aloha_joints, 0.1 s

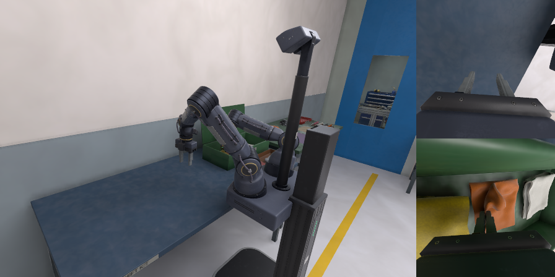R joints -22 83 -66 69 22 44 -13, 587 -361 836, 0 -50 -87, 0 -87 50, 3. L joints 48 23 53 114 -44 62 -52, 393 269 1012, 0 0 -100, -98 -17 0, 50. Torso joints 570. Base. Camera -420 956 1523, 65 -68 -33, -71 -71 6
[0.838, 0.394, 0.932, 1.982, -0.766, 1.086, -0.909, 0.45, -0.379, 1.452, -1.144, 1.211, 0.381, 0.775, -0.224, 0.02, 0.570, 0.000, 0.000, 0.000]

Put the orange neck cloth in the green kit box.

[0.838, 0.394, 0.932, 1.982, -0.766, 1.086, -0.909, 0.45, -0.385, 1.453, -1.146, 1.221, 0.382, 0.764, -0.220, 0.14, 0.570, 0.000, 0.000, 0.000]
